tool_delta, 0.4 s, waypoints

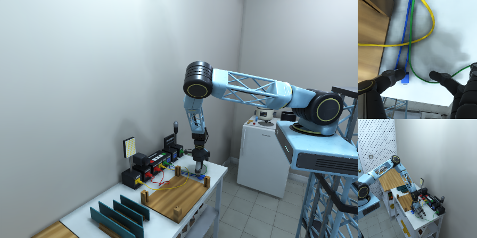R 143 686 1125, 6 99 9, 27 -10 96, 56, tips 0 -40 164, 30 124 157, 0 39 166, -30 125 157. Camera 710, 0 28 96, 100 -1 0

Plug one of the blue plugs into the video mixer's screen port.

R478506501500500500501t500499501i500500500m500500500r500499500
